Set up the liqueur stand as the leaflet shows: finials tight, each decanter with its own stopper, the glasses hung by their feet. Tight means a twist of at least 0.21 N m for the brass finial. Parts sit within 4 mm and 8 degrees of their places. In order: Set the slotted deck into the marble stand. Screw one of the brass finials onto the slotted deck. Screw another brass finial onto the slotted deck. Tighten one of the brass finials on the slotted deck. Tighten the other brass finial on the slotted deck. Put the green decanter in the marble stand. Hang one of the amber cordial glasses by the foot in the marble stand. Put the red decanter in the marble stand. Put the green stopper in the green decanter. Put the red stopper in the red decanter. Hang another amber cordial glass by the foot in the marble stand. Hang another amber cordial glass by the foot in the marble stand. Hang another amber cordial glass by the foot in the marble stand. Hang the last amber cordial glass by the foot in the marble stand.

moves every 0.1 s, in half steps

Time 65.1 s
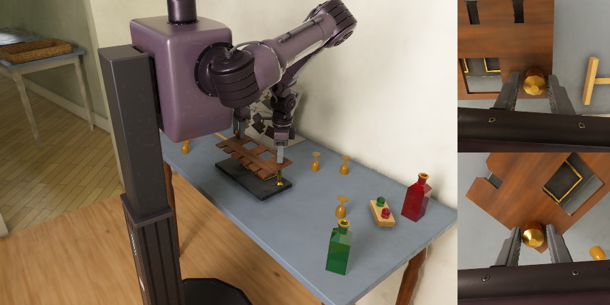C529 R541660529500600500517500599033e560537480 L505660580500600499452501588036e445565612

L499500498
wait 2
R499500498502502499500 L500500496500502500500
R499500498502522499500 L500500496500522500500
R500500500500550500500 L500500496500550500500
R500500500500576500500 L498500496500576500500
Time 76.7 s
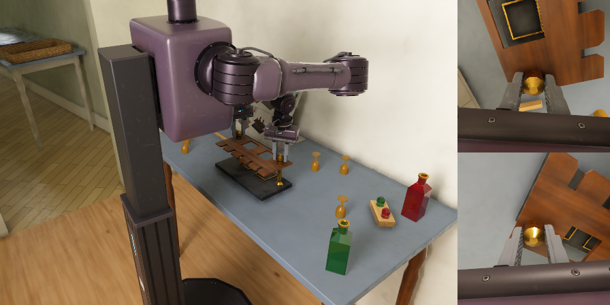C529 R541661529501600500408501539028e570566467 L505661580500600500404500472028e449556612

R497502499501592502500 L500502500500592500500
R497502499500568500500 L500500500500570500500
R497502499500534500500 L502500499500534500500
R497502499
L501500497
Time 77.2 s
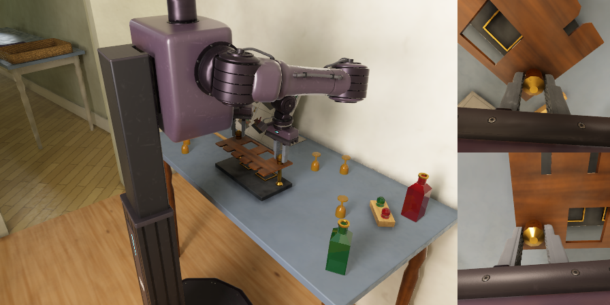C529 R541660529500600500438500579027e570569466 L505661580500600500402500521027e450555612

hold
R497502497500500500513 L501500497499502498513
hold
hold
hold
hold
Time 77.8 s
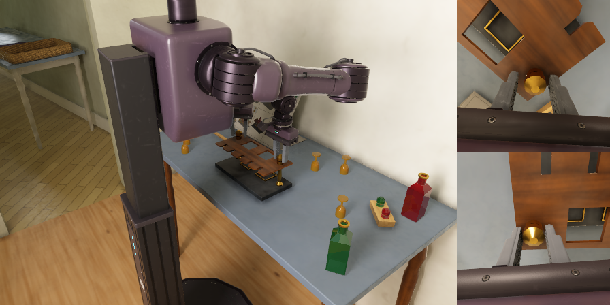C529 R541661529500600500438500579037e570570466 L506661580500600499402500522040e450555612

hold
hold
hold
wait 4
R499480498e504472500 L499480498
R501456493502500499503e509446496 L496458502500496500500
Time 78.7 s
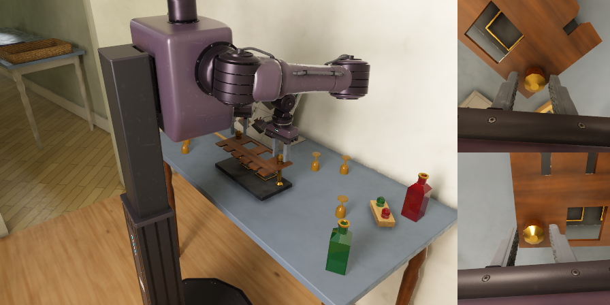C529 R541659529500600499438500579040e570567466 L505659580500600499402501522040e449554612

R507448465502496499500e516436472 L488450518502476499500e465482499
R517454430500490500507e522438439 L478456537501458502500e448484500
R525468403499486503500e525454408 L473470546501448502500
R529484386499484503511e520476386 L473486546500448500500
R531492381500484500500e511484374 L480496536500460500500
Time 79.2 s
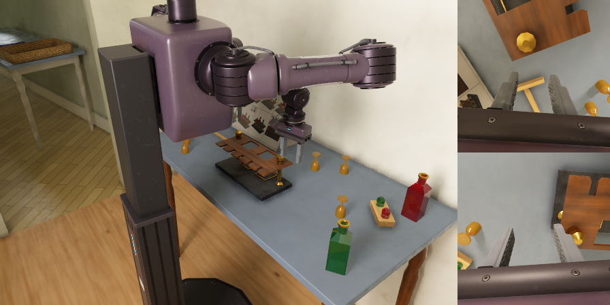C529 R547648506500600500430499571052e576554447 L499649591501600499402501481040e435552611

R533492380499484498504e498484375 L486500523501474502500
R531492381500484500500 L494500511503486501500
R531494381498484501504
R531492381498484501500 L498502496500500500500
R531490381500484500505
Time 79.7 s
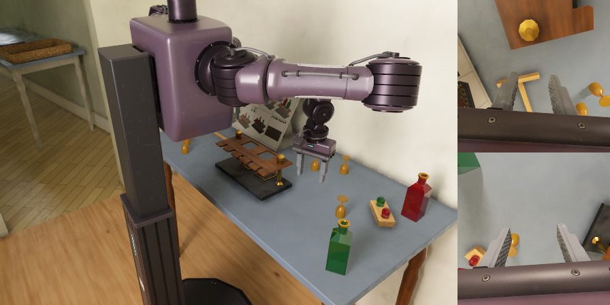C529 R556645473499600500419499559065e570552409 L498649593500600500404500472040e433552611

R530492379499484498500
R530492379499482498504
R531494381498482501500
R530496384498484501503
R528502395499486498500
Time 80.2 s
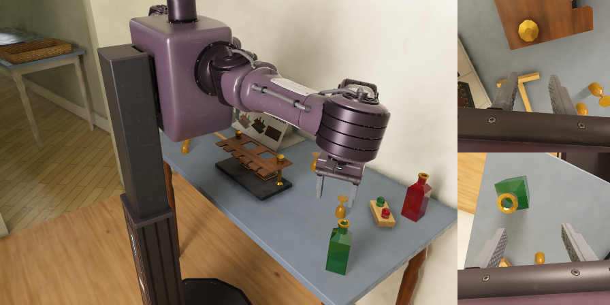C529 R565643441499600501411499546072e543557377 L498649593500600500404500472040e433552611

R524510412499488498500
R514520445498492501500
R505526474
R501520493
R499508498499500498500
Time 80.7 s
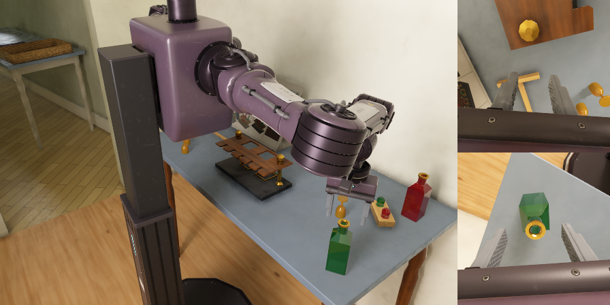C529 R569648431499600500409499541072e533559371 L498649593500600500404500472040e433552611

L497500499
hold
hold
hold
R499502503
R497502503
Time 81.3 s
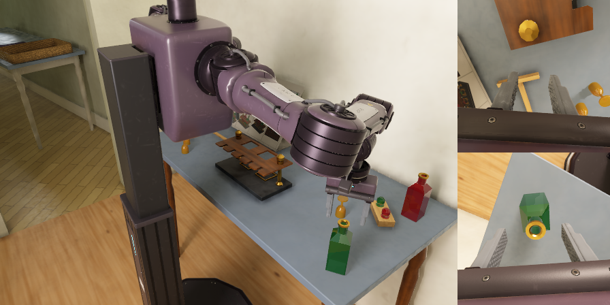C529 R568647431500600500409500541072e533559371 L498649593500600500404500472040e433552611

hold
hold
hold
R500518504500498500500
R501536508502496499500
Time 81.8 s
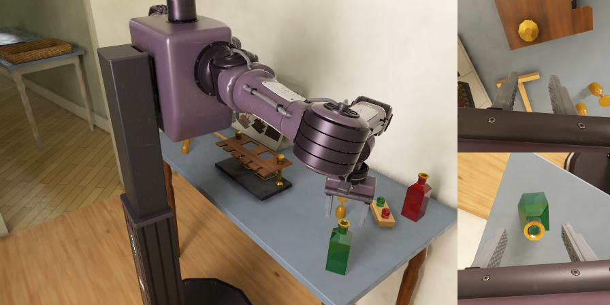C529 R568650432500600500408500540072e534559371 L498649593500600500404500472040e433552611

R500548506
R498552501
R497554499500500500500
R499552498
R499542498
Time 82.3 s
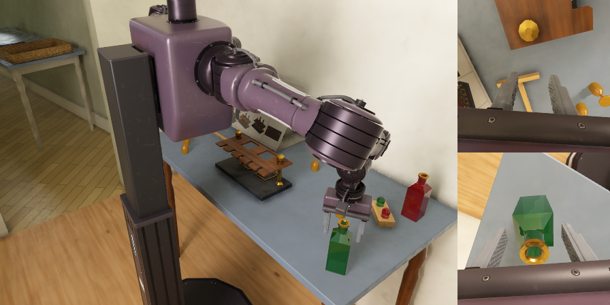C529 R569664432500600500408500540072e539559374 L498649593500600500404500472040e433552611

R497532499
R497518499
hold
hold
R498500501500500500460
R498500501500500500460
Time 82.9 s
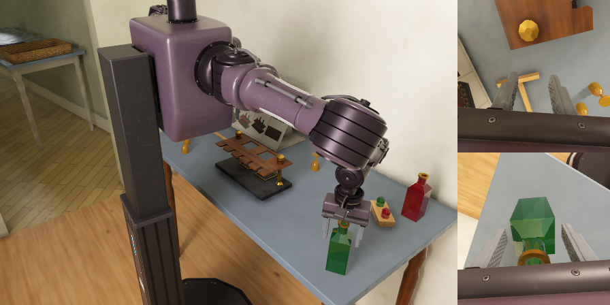C529 R569667432500600500408500540072e541559375 L498649593500600500404500472040e433552611

R500502500500500500460
hold
R497502499500500500460
R497502499500500500490
R497502499500500500490
R497502499500500500490
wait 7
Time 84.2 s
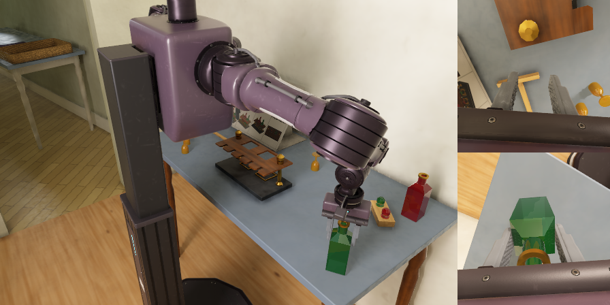C529 R569667432500600500408500540052e541559375 L498649593500600500404500472040e433552611

R497502497
hold
hold
hold
R494484507500494500500
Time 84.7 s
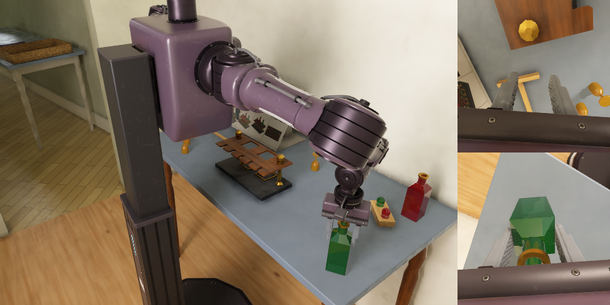C529 R568667432500600500408500539052e541559375 L498649593500600500404500472040e433552611

R489464520500486500500
R479452548500468500500
R466450575500450500500
R458452593500438500500
R454454599500432500500
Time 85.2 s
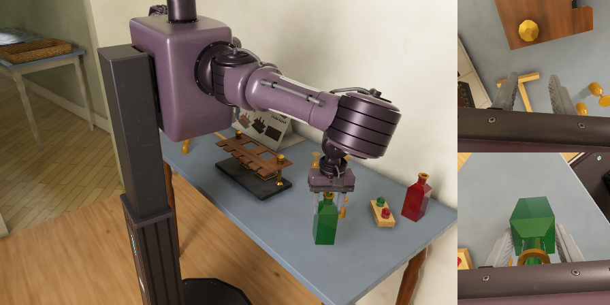C529 R560654450500600500400500497052e549558381 L498649593500600500404500472040e433552611

R450456600500430500500e584480584 Le499500498
R450456600500432500500
R452454600500432500500
R449456603503430501500e562460626
R451456602502430499500e550444631
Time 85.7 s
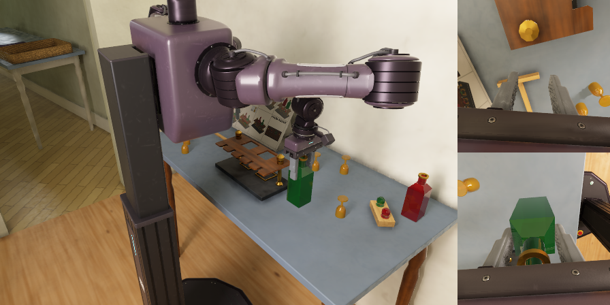C529 R547641479500600500424500436052e570550410 L499649593500600500404500472040e433552611

R452456600500432500500e530428637
R452456600500432500500e512434634
R452456600502430499500e496446623
R454458603503430501500e479438617
R461464605501430502500e468444612
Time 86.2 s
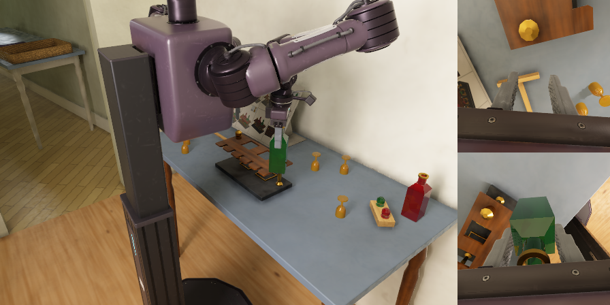C529 R534629507500600499481499402052e572533447 L498649593500600500404500472040e433552611

R472472611500428500500e464466608
R481482616502426499500e461480600
R490494617502428499500e456488594
R496508612502432499500
R498530590503446501500
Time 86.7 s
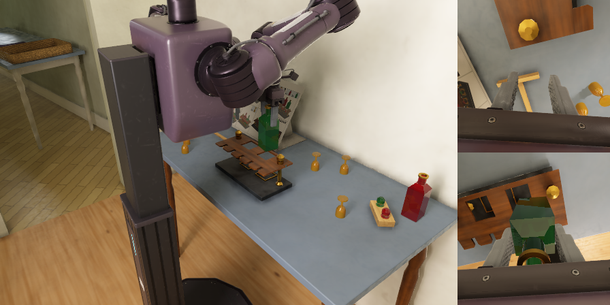C529 R530628539500600499546499411052e560528475 L498649594500600500404500472040e433552611

R501548560503462501500
R503550529502480499500
R502538506502494499500
R500520496
R500506496
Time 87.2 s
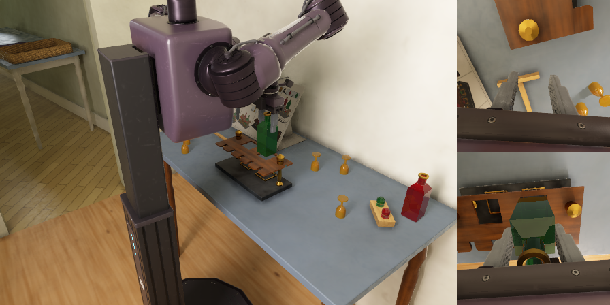C529 R530638545500600500558500418052e556533484 L498649593500600500404500472040e433552611

hold
hold
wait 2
R500498494
hold
hold
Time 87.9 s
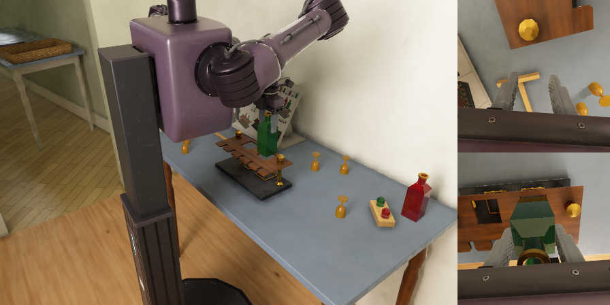C529 R530638544500600500558500418052e556533484 L498649593500600500404500472040e433552611

hold
R499502498
R498504496
R498506494
R498508496
R499508498
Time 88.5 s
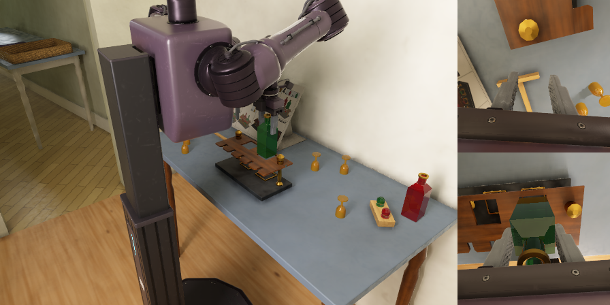C529 R530639544500600500558500418052e556534484 L498649593500600500404500472040e433552611

R501506497
R500506496
R498508496
R498506496
hold
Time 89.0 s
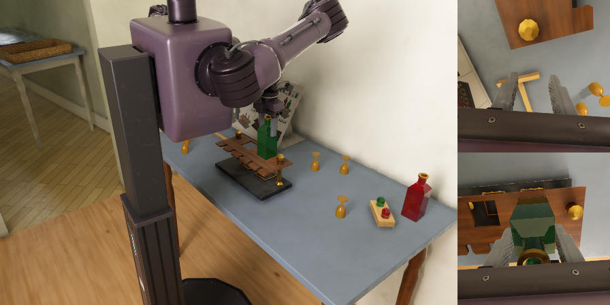C529 R530641544500600500558500418052e556535485 L498649593500600500404500472040e433552611

hold
R499524498
R499548498
R499562498
R499564498
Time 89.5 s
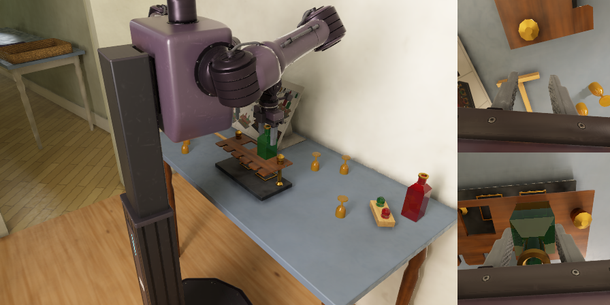C529 R530652544500600499558500418052e556541487 L498649594500600500404500472040e433552611

R498560496
R498552496502500499500
R498538496
R499522498
hold
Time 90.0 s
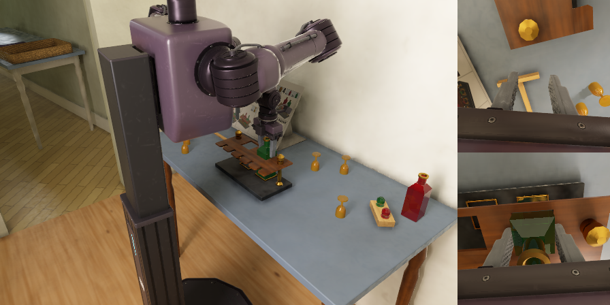C529 R530662544500600500558500418052e556549490 L498649593500600500404500472040e433552611

hold
R501504497
hold
R499500498
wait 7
R499500498500500500512
hold
hold
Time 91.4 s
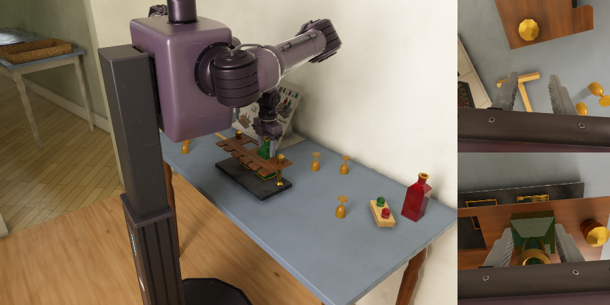C529 R530662544500600500557500418055e556549490 L498649593500600500404500472040e433552611

hold
R498502496
R498490496
R500470496
R502442495
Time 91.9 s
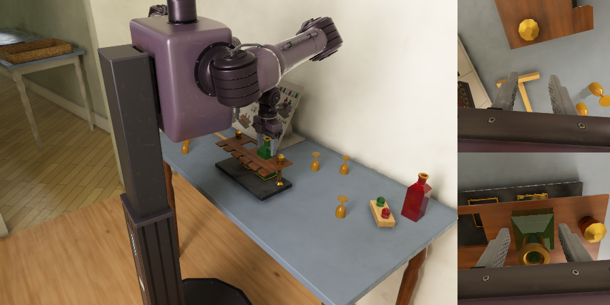C529 R530659544500600500557500418064e556547489 L498649594500600500404500472040e433552611

R505416491
R522414474
R546430449
R565466428
R576504417e538482419
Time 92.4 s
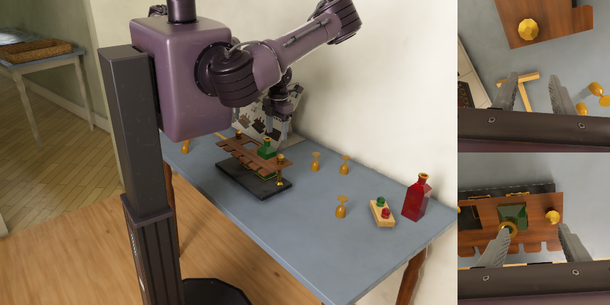C529 R540640534500600500557500418064e563534474 L498649593500600500404500472040e433552611

R579528413e533496424
R577534414e531504422
R577536414e526508422
R577534414e524514421
R572532418e522528417
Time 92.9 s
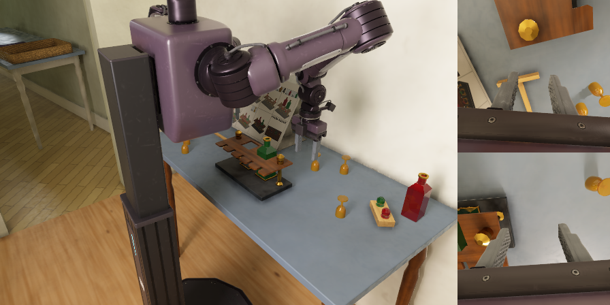C529 R562648511500600500558500418064e572535452 L498649593500600500404500472040e433552611

R564530428e519540421
R549524445e512536439
R532516463e506526461
R516508481e502516480
R505504491
